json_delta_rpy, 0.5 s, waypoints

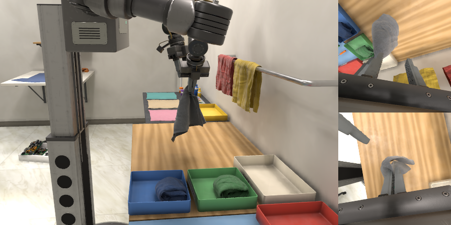R 406 -27 313, -4 47 -88, 99 11 1, 3. L 381 63 358, 24 -19 -95, 58 81 -2, 50. Base. Camera 300 -1165 537, 1 96 -28, 100 -1 1

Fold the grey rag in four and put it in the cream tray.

{"right": {"position": {"x": 6.2, "y": -12.5, "z": 19.5}, "rotation": {"roll": -9.2, "pitch": -0.7, "yaw": 0.0}, "grip": 0.00}, "left": {"position": {"x": 14.3, "y": 31.8, "z": 4.0}, "rotation": {"roll": 6.8, "pitch": 9.1, "yaw": 19.7}}}
